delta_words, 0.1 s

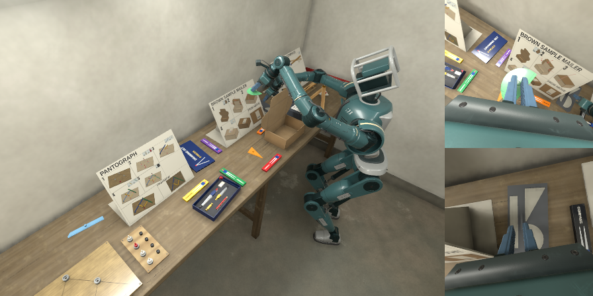R 314 1017 1673, -35 90 27, 63 1 78, 18. L 168 707 1269, -56 80 23, 39 0 92, 9. Base. Camera 1112, 0 67 75, 100 0 0

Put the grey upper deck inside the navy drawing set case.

R left 4 down 11 away 2 tipnear 1 cw 7 tipright 1 L right 0 close 2 B500500500
